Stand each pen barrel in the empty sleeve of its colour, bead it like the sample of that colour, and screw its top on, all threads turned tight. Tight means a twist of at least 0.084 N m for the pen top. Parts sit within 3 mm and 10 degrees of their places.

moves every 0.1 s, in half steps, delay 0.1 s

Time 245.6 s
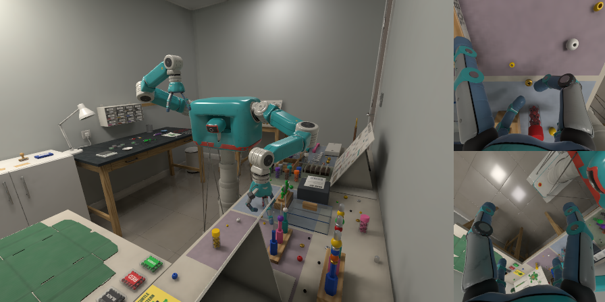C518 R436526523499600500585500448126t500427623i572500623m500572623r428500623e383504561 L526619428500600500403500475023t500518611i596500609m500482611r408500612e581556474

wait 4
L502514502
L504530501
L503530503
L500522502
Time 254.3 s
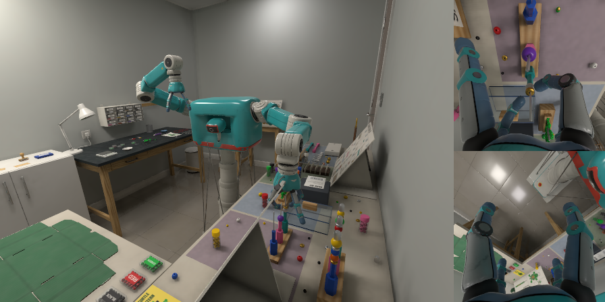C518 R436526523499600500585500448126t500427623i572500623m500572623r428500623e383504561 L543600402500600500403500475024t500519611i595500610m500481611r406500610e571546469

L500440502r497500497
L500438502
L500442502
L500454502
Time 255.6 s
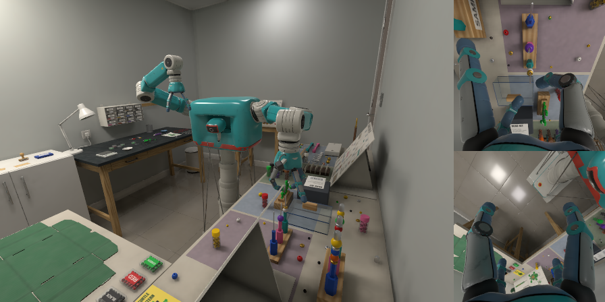C518 R436526523499600500585500448126t500427623i572500623m500572623r428500623e383504561 L543582402500600500403500475039t500526618i592500612m500474618r407500612e571538468

Lt500533500m500466499r514500507
Lr508500504
Lt500507498m500493498
hold
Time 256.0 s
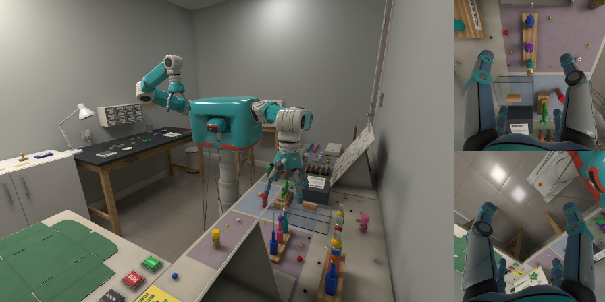C518 R436526523499600500585500448126t500427623i572500623m500572623r428500623e383504561 L543582402500600500403500475126t500570624i574500623m500429624r426500622e571538468

Lt500496499i495500500m500504500r505500500
L504498509t500488500i487500500m500512500r512500500
L506500519t500489500m500511500r512500500
L510500529t500491499i489500499m500510499r511500499e535512513
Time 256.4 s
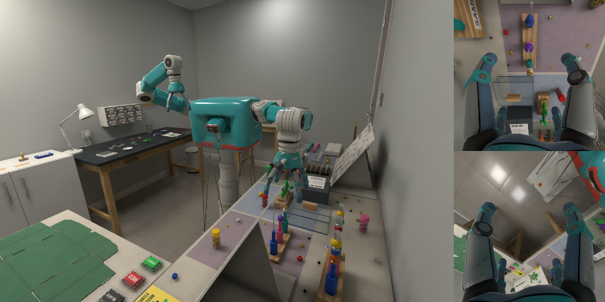C518 R436526523500600500585500448126t500427623i572500623m500572623r428500623e383504561 L543583402500600500403500475120t500567624i567500624m500433624r433500624e572538468

L514500536500502500500t500494500i489500500m500510500r511500500
L518502545t500495500i488500500m500511500r511500500
L519504553500504500500t500495500i488500500m500512500r512500500
L521506559t500494500i488500500m500511500r512500500
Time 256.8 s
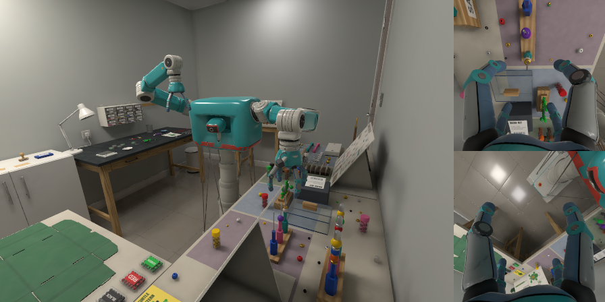C518 R436526523500600500585500448126t500427623i572500623m500572623r428500623e383504561 L546583410500600499403500476096t500556623i553500623m500446623r447500623e582539472

L524506562t500493500i488500500m500511500r512500500
L524506564502504500500t500492500i488500500m500512500r512500500
L524506566t500491500i488500500m500512500r512500500
L525506568500504502500t500491500i488500500m500512500r512500500
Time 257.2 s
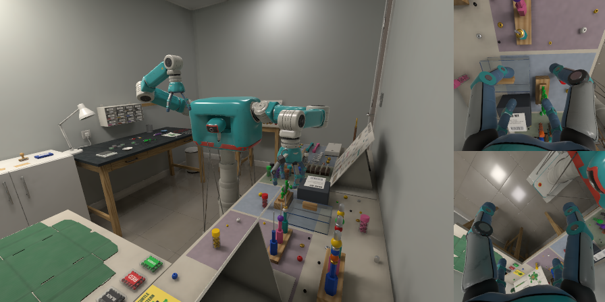C518 R436526523500600500585500448126t500427623i572500623m500572623r428500623e383504561 L551585423501600499402501479075t500548623i539500623m500460623r461500623e595537480

L525508570500504502500t500488500i488500500m500513500r512500500
L526506572500504500500t500488500i495500500m500506500r506500500
L526506572500504500500t500487500i494500500m500506500r506500500
L526508572t500490500i499500500m500502500r501500500
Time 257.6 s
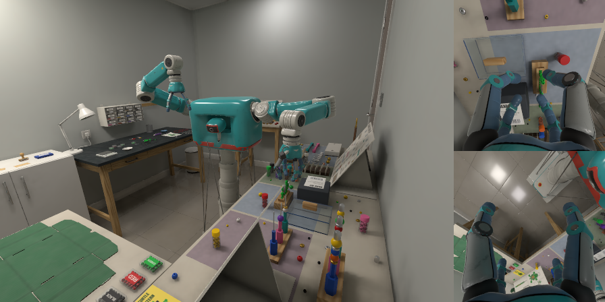C518 R436526523500600500585500448126t500427623i572500623m500572623r428500623e383504561 L556587439500600499402500482048t500535624i526500623m500473624r474500623e606528491

L528510574502504500500t500497499i492500498m500509498r508500498
L528510576t500497500i498500500m500502500r502500500
L529510578500504502500t500496499i496500499m500504499r504500499
L529512580500504502500t500493498i493500497m500507497r507500497
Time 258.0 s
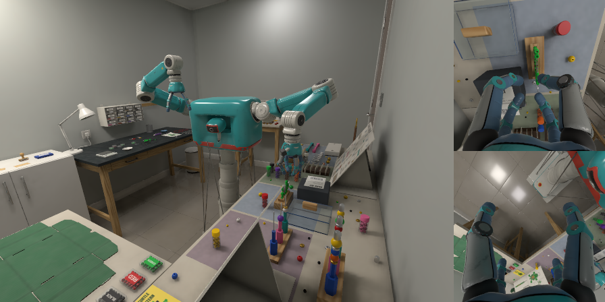C518 R436526523499600500585500448126t500427623i572500623m500572623r428500623e383504561 L561590455501600500401501484034t500526623i521500623m500479623r479500623e609510503

L529516578500504500500t500498500i501500500m500499500r498500500e488438548
L529520578500506500500
L528526576i505500502r495500502
L524540566500504500500
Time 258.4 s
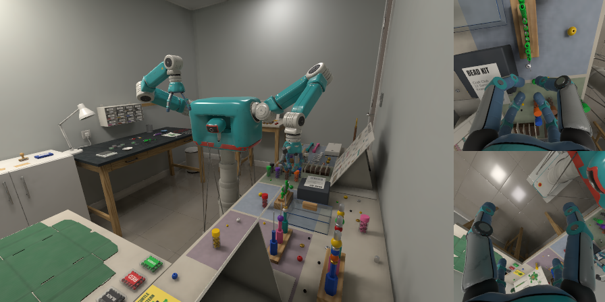C518 R436526523499600500585500448126t500427623i572500623m500572623r428500623e383504560 L568594473500600499401500488029t500522623i520500622m500480622r480500622e606495514

L519556553502504500500
L513566530502504500500
L504566509
L500554500
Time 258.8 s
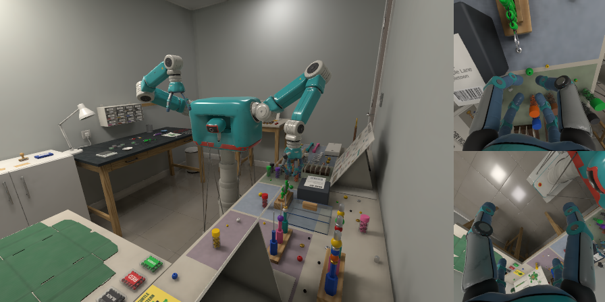C518 R436526524499600500585500448126t500427623i572500623m500572623r428500623e383504561 L572606484500600500400500491031t500523623i523500623m500478623r477500623e606495513

L500536500
L500516500
L500504502
hold
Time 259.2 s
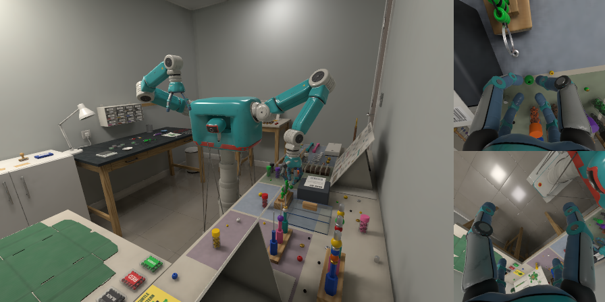C518 R436526524499600500585500448126t500427623i572500623m500572623r428500623e383504561 L572615484500600500400500491031t500523623i523500623m500478623r477500623e608503508

hold
hold
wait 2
L502514500
L502528500
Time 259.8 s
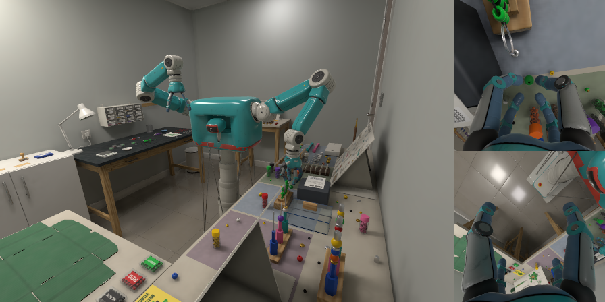C518 R436526524499600500585500448126t500427623i572500623m500572623r428500623e383504561 L572615484500600500400500491031t500523623i523500623m500478623r477500623e608503507

L502530502
L500524502
L500516502
L500510500
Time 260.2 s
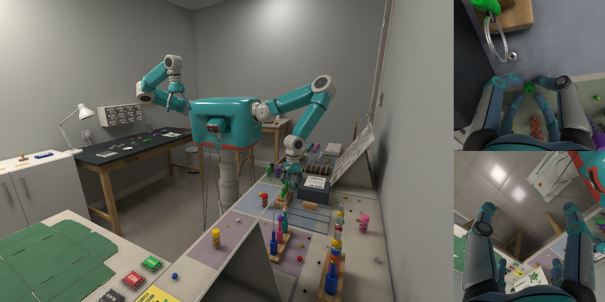C518 R436526524499600500585500448126t500427623i572500623m500572623r428500623e383504561 L572622484500600500400500491031t500523623i523500623m500478623r477500623e610510505

L502504500
hold
hold
Lt500496500i496500500m500503500r504500500
Lt500495500i495500500m500504500r505500500
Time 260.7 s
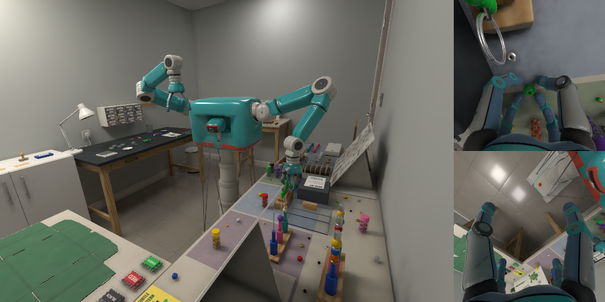C518 R436526524500600500585500448126t500427623i572500623m500572623r428500623e383504561 L572623484500600500400500491031t500522623i523500623m500478623r477500623e611511504

Lt500495500i495500500m500504500
L500502500t500495500i495500500m500504500r505500500
Lt500495500i495500500m500504500r505500500
Lt500495500i495500500m500504500r505500500
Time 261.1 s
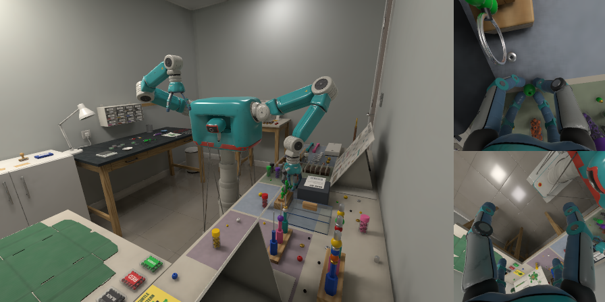C518 R436526524500600500585500448126t500427623i572500623m500572623r428500623e383504561 L572623484500600500400500491020t500516623i518500623m500482623r482500623e611511504

Lt500495500i495500500m500505500r505500500
Lt500500499i497500500m500500499r505500500
Lt500497498i495500498m500505498r504500498
Lt500493496i490500495m500510495r509500495
Lt500492496i489500494m500511495r510500494
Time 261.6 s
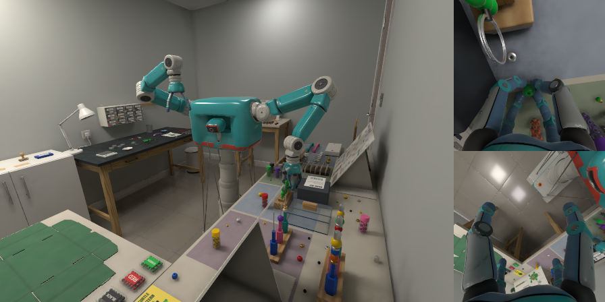C518 R436526524500600500585500448126t500427623i572500623m500572623r428500623e383504561 L572623484500600500400500491017t500514623i515500624m500483623r485500624e611511504

Lt500493497
Lr509500496
hold
hold
L500490502
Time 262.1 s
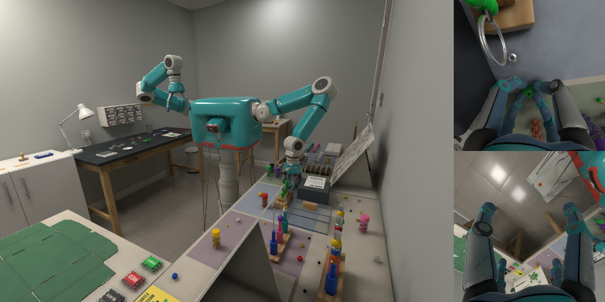C518 R436526524499600500585500448126t500427623i572500623m500572623r428500623e383504561 L572623484500600500400500491015t500513623i514500623m500485623r486500623e611511504

L500478502
L500464502
L500450502
L500428500
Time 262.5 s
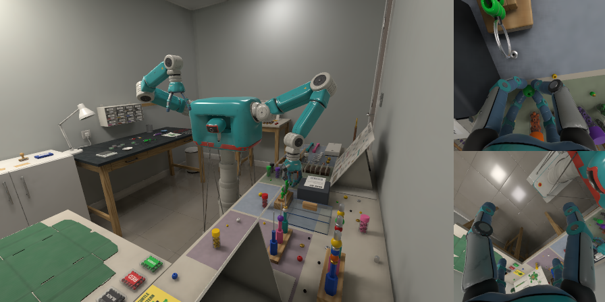C518 R436526524499600500585500448126t500427623i572500623m500572623r428500623e383504561 L572617484500600500400500491015t500513623i514500623m500485623r486500623e610507506

L499412496500498500500
L493408477500496500500
L483416457500496500500
L475432432500496502500
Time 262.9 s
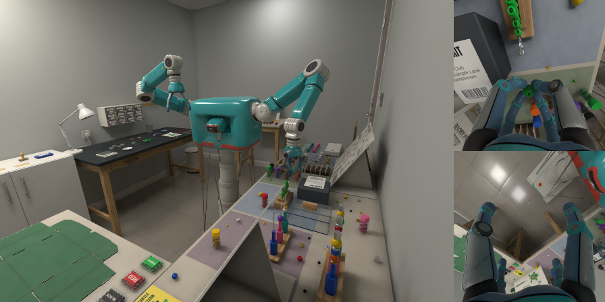C518 R436526524499600500585500448126t500427623i572500623m500572623r428500623e383504561 L571599481500600499401500489015t500513623i514500623m500485623r486500623e605492515

L470448416500494502500
L466460409500494500500
L465466405500496500500
L467470405500496500500
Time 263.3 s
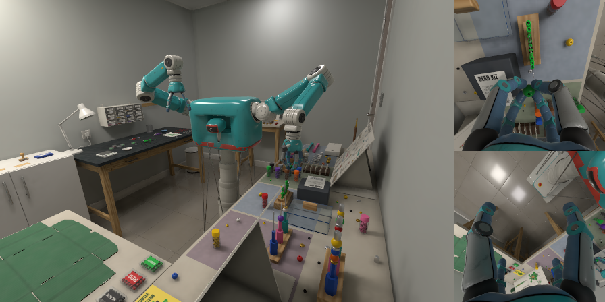C518 R436526524499600500585500448126t500427623i572500623m500572623r428500623e383504561 L564588462500600500401500486015t500513623i514500623m500485623r486500623e607498510

L467472405500494500500
L467474403500494500500e486624423
L465476403500494500500
L464476406500496498500
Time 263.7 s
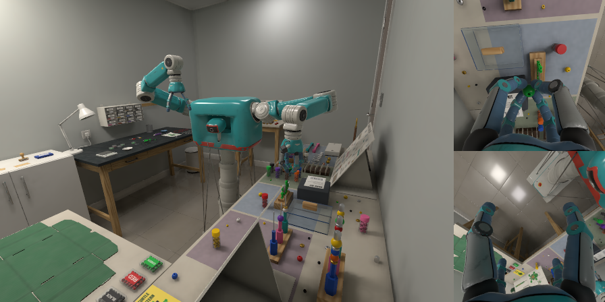C518 R436526524499600500585500448126t500427623i572500623m500572623r428500623e383504561 L556583440499600500402499482015t500513623i514500623m500485623r486500623e608524494

L465476405498496498500
L465474405498496498500
L465476405500494498500
L468482409
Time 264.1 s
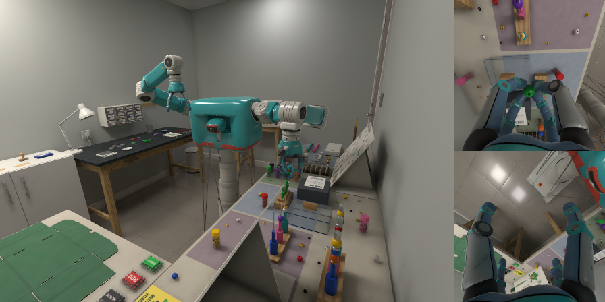C518 R436526524499600500585500448126t500427623i572500623m500572623r428500623e383504561 L548578418500600501402500478015t500513623i514500623m500485623r486500623e592538478

L472490418498496498500
L482506443
L491520469
L499516486
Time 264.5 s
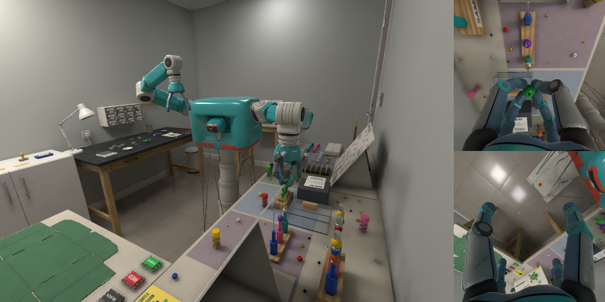C518 R436526523499600500585500448126t500427623i572500623m500572623r428500623e383504561 L543577404500600501403500475015t500513623i514500623m500485623r486500623e571538468

hold
hold
hold
hold
hold
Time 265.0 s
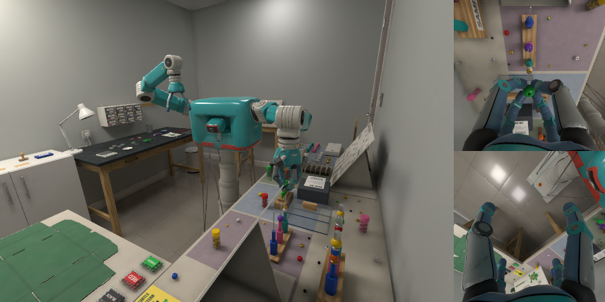C518 R436526523499600500585500448126t500427623i572500623m500572623r428500623e383504561 L543580402500600500403500475015t500513623i514500623m500485623r486500623e569538468

L502496502
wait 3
L498512502
L497524503
L498524502
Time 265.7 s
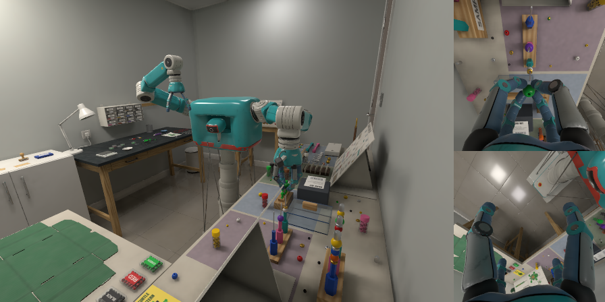C518 R436526524500600500585500448126t500427623i572500623m500572623r428500623e383504561 L543581402500600500403500475015t500513623i514500623m500485623r486500623e570539468

L500518502
L500518502
L500522502
L502528502
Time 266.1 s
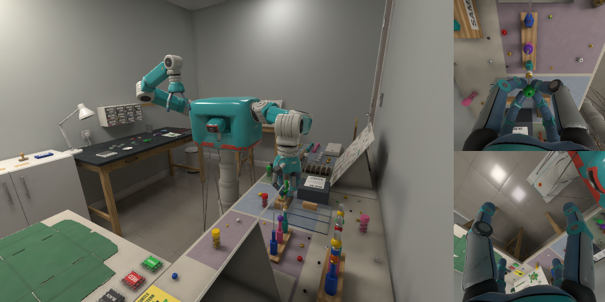C518 R436526523500600500585500448126t500427623i572500623m500572623r428500623e383504561 L542586402500600500403500475015t500513623i514500623m500485623r486500623e570542468

L502532500
L500532500
L500528502
L502514502
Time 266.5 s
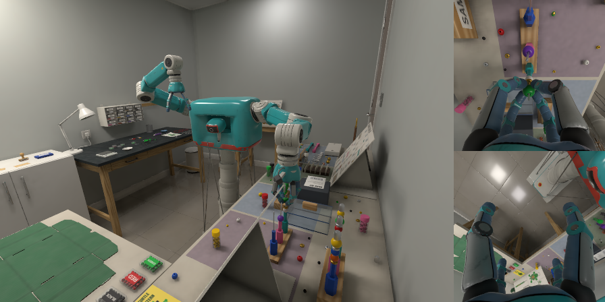C518 R436526523499600500585500448126t500427623i572500623m500572623r428500623e383504561 L542593402500600500403500475015t500513623i514500623m500485623r486500623e570545468

L502502502
hold
L500496502
Lt500495497i493500497m500507497r507500496
Lt500498499i498500499m500502499r503500499
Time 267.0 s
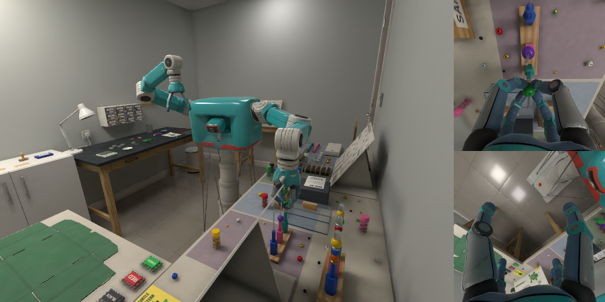C518 R436526523499600500585500448126t500427623i572500623m500572623r428500623e383504561 L543596402500600500403500475015t500513623i514500623m500485623r486500623e570546468

Lt500501500i501500500m500499500r499500500
Lt500502500i502500500m500498500r498500500
Lt500503500i503500500m500497500r497500500
Lt500504500i504500500m500496500r496500500
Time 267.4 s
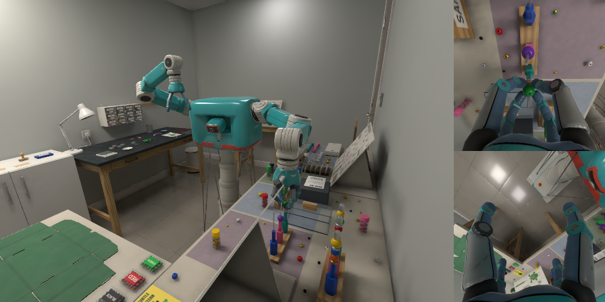C518 R436526523499600500585500448126t500427623i572500623m500572623r428500623e383504561 L542596402500600500403500475018t500514623i516500623m500483623r484500623e570546468

Lt500507500i505500500m500495500r495500500
Lm500497500r495500500
Li503500500
hold
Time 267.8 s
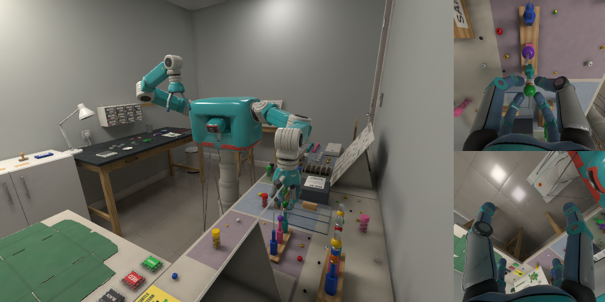C518 R436526523499600500585500448126t500427623i572500623m500572623r428500623e383504561 L543596402500600500403500475029t500521623i520500623m500479623r480500623e570546468

hold
hold
L500476502
L500456502
L500444502
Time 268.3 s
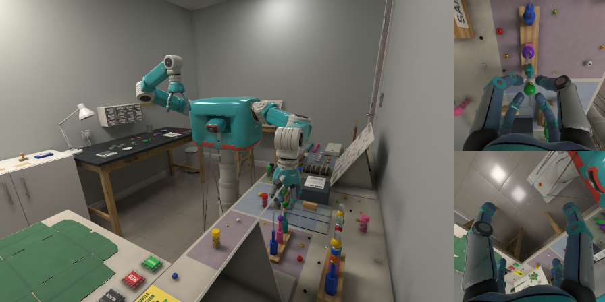C518 R436526523499600500585500448126t500427623i572500623m500572623r428500623e383504561 L542594402500600500403500475030t500522623i522500623m500478623r478500623e570545468

L500442502
L502446502
L502458502
L500476502
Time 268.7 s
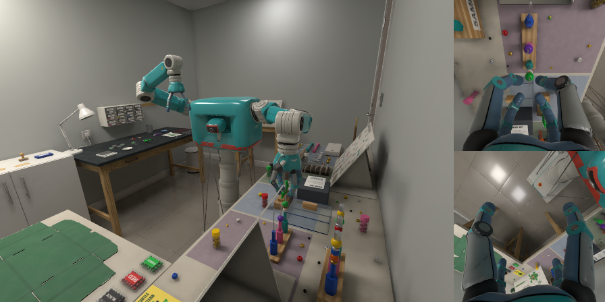C518 R436526523499600500585500448126t500427623i572500623m500572623r428500623e383504561 L543582402500600500403500475030t500522623i522500623m500478623r478500623e570540468

L500490502
hold
hold
B495500500
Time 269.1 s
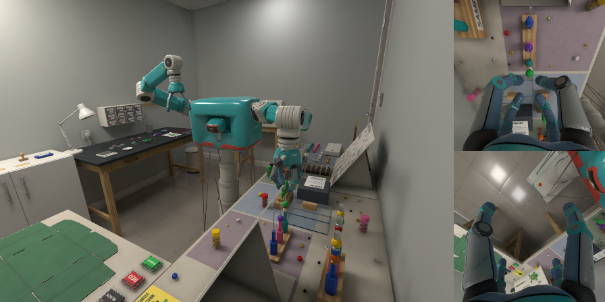C518 R436526523499600500585500448126t500427623i572500623m500572623r428500623e383504561 L543580402500600500403500475030t500522623i522500623m500478623r478500623e570538468

B483500500
B469500500
B458500501
B453500502
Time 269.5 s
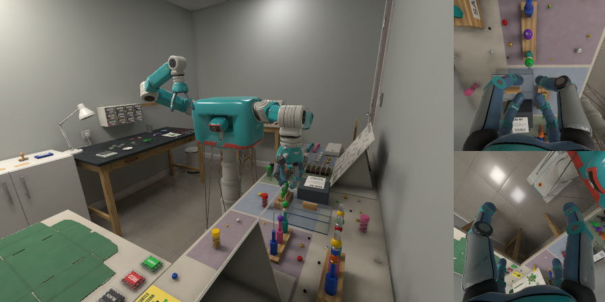C518 R439526529500600500585500448126t500427623i572500623m500572623r428500623e387504567 L546580407500600500403501476030t500522623i522500623m500478623r478500623e574538474

B457500502
B467500502
B481500502
hold
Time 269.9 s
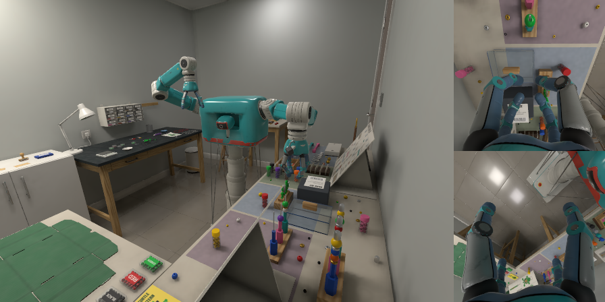C518 R450525547499600500585500448126t500427623i572500623m500572623r428500623e396504582 L556579424500600500403500475030t500522623i522500623m500478623r478500623e583538489

hold
hold
hold
hold
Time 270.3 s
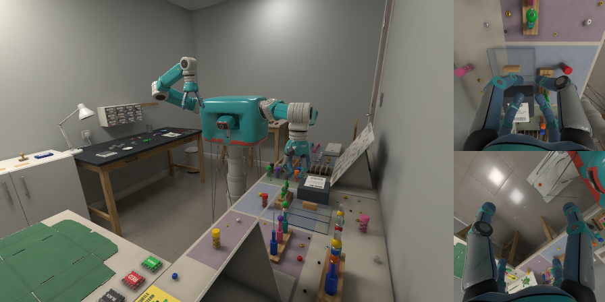C518 R450526546500600500586500448126t500427623i572500623m500572623r428500623e397504583 L557580425500600500403500475030t500522623i522500623m500478623r478500623e584538491

hold
hold
hold
hold
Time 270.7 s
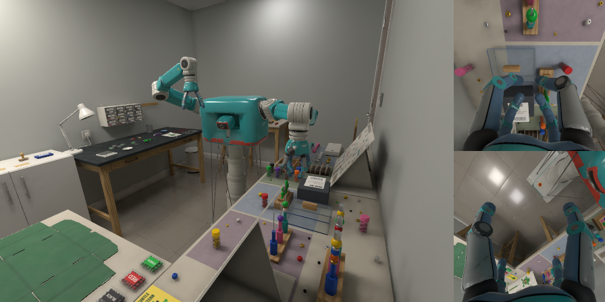C518 R450526546500600500586500448126t500427623i572500623m500572623r428500623e397504583 L557580425500600500403500475030t500522623i522500623m500478623r478500623e584538491

B500500500
Lt500496501i500500501m500500501r500500501
Lt500483500i498500503m500501504r498500505
Lt500467495i497500506m500499507r499500507
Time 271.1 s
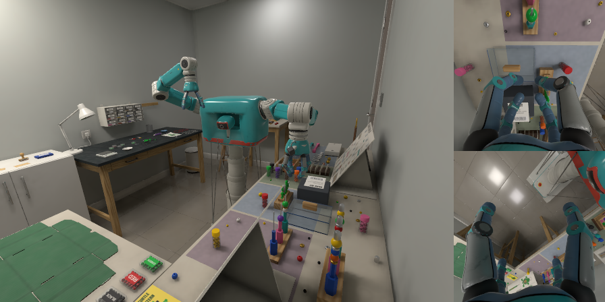C518 R450526546500600500586500448126t500427623i572500623m500572623r428500623e397504583 L557580425500600500403500475028t500520624i522500624m500478624r477500624e584538491

Lt500462488i496500506m500500507r501500506
Lt500472488m500505503r507500502
Li496500501r506500501
Lm500502500r504500500
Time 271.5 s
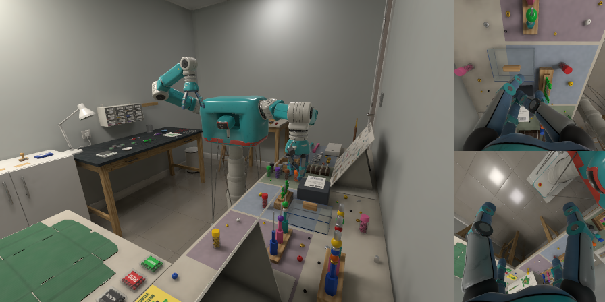C518 R450526546499600500586500448126t500427623i572500623m500572623r428500623e397504583 L557580425500600500403500475000t500482615i520500631m500477631r478500630e584538491

Lt500498498i497500499m500502499r502500499
Lt500505503i495500492m500508491r505500491
Lt500513507i495500477m500510476r504500477
Lt500515507i504500465m500503464r499500466
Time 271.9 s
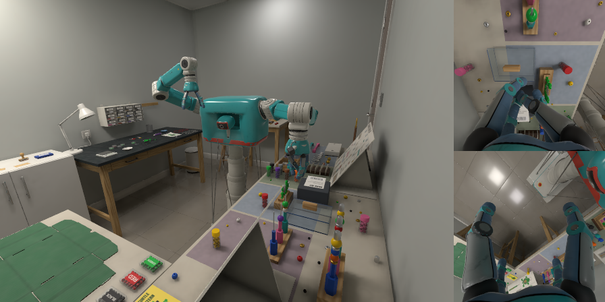C518 R450526546499600500586500448126t500427623i572500623m500572623r428500623e397504583 L557580425500600500403500475000t500483616i512500626m500480627r486500625e584538491

Lt500514507i509500470m500501466r494500473
Lt500511505m500502477
Lt500505502i503500494m500497495r497500492
Li502500498m500499498r497500496
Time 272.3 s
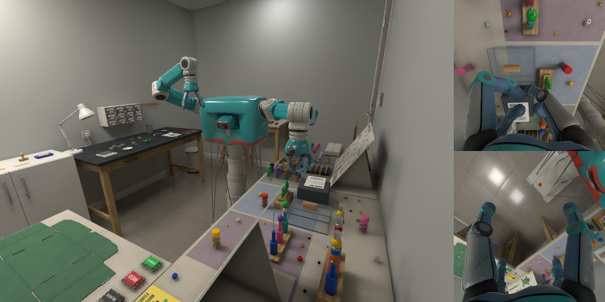C518 R450526546499600500586500448126t500427623i572500623m500572623r428500623e397504583 L557580425500600500403500475002t500497622i517500593m500482593r483500595e584538491

Lt500503501
Lt500503501m500500498
Lt500503501
Lt500503501
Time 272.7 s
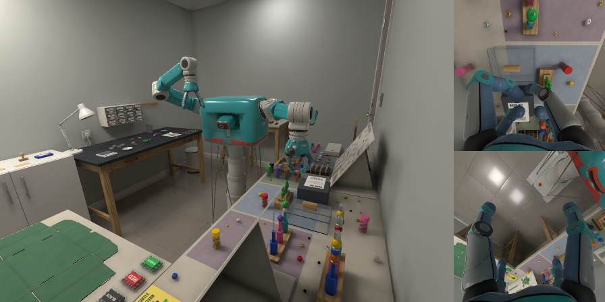C518 R450526546499600500586500448126t500427623i572500623m500572623r428500623e397504583 L557580425500600500403500475007t500502624i519500591m500481591r481500591e584538491

Lt500503501
Lt500508504
Lt500508504
Lt500508503
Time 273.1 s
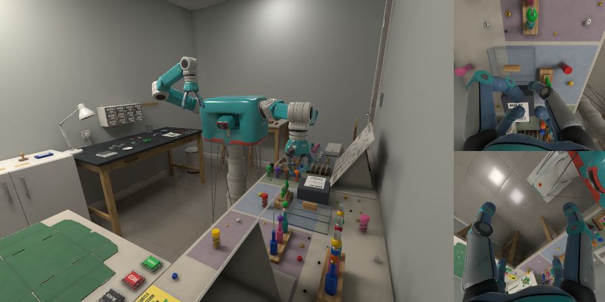C518 R450526546499600500586500448126t500427623i572500623m500572623r428500623e397504583 L557580425500600500403500475012t500506626i519500591m500481591r481500591e584538491

Lt500508502
Lt500507502
Lt500508502
Lt500507502
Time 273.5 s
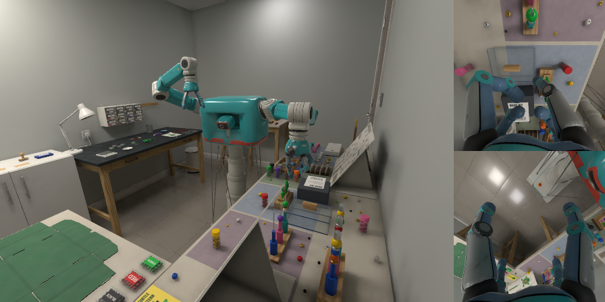C518 R450526546499600500586500448126t500427623i572500623m500572623r428500623e397504583 L557580425500600500403500475023t500518630i519500591m500481591r480500591e584538491

Lt500506501
Lt500502500
Lt500504500
hold
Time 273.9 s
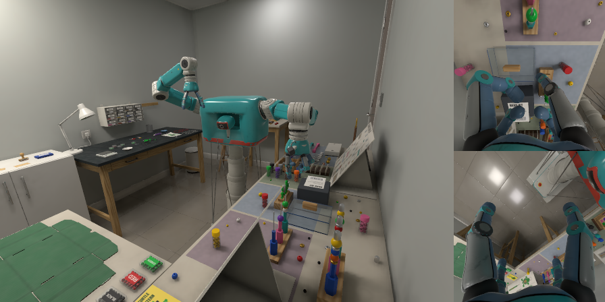C518 R450526546499600500586500448126t500427623i572500623m500572623r428500623e397504583 L557580425500600500403500475029t500524631i519500591m500481591r480500591e584538491

Lt500504500
Lt500504500
Lt500504500
Lt500504500
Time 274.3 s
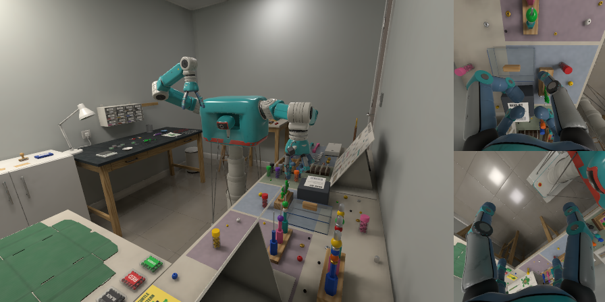C518 R450526546499600500586500448126t500427623i572500623m500572623r428500623e397504583 L557580425500600500403500475034t500528631i519500591m500481591r480500591e584538491

Lt500504500
Lt500504500
Lt500504500
Lt500504500
Lt500504500
Lt500504500
hold
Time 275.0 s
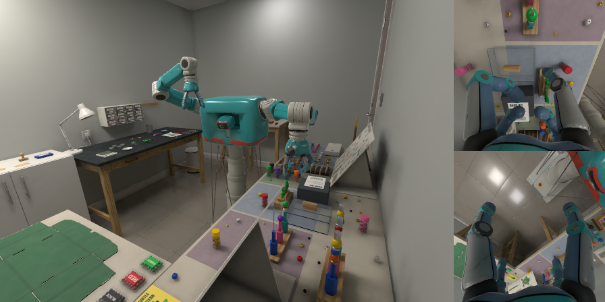C518 R450526546499600500586500448126t500427623i572500623m500572623r428500623e397504583 L557580425500600500403500475043t500537631i519500591m500481591r480500591e584538491

Lt500504500
hold
Lt500504500
Lt500504500
hold
Lt500504499
Lt500504499
hold
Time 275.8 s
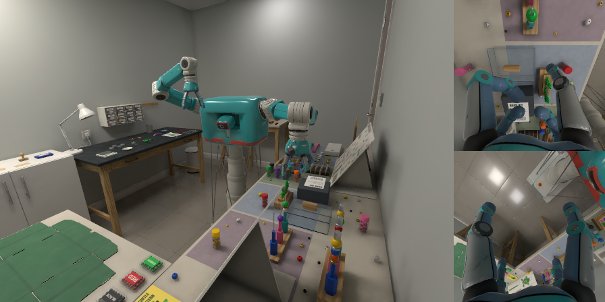C518 R450526546499600500586500448126t500427623i572500623m500572623r428500623e397504583 L557580425500600500403500475052t500546631i519500591m500481591r480500591e584538491

Lt500504499
hold
Lt500504499
Lt500503499
Lt500503499
Lt500503499
Lt500503499
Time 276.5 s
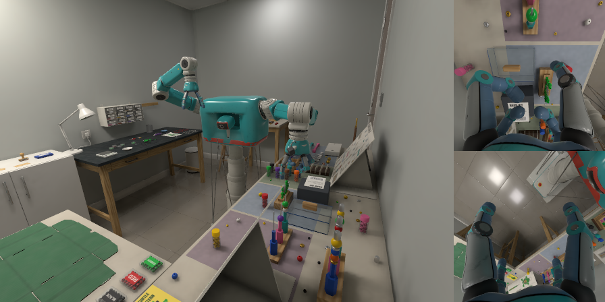C518 R450526546499600500586500448126t500427623i572500623m500572623r428500623e397504583 L557580425500600500403500475059t500553629i519500591m500481591r480500591e584538491

Lt500503499
Lt500503499
Lt500503499
Lt500503499
Lt500503499
Lt500503499
Lt500503499
Lt500503499
